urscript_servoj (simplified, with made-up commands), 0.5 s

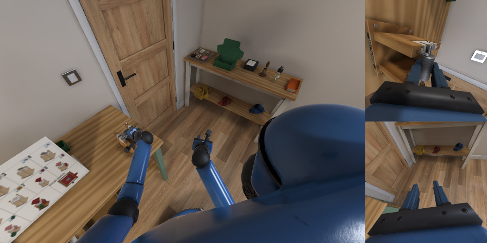R joints 2 -25 132 -36 -64 -136, 410 -343 188, 61 -55 -58, -67 -74 0, 37. L joints -32 25 67 -51 -64 -22, 679 23 150, 76 35 -54, 50 22 84, 29. Torso joints 803. Base. Camera 98 -37 864, 55 -30 -78, -48 -88 0
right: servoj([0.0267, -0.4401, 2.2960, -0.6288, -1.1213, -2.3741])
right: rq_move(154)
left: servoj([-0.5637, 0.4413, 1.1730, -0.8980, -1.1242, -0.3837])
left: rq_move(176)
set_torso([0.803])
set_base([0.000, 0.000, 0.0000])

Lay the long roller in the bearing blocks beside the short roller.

right: servoj([0.0270, -0.4421, 2.2973, -0.6289, -1.1201, -2.3736])
left: servoj([-0.5662, 0.4440, 1.1032, -0.9278, -1.0834, -0.3202])
left: rq_move(197)
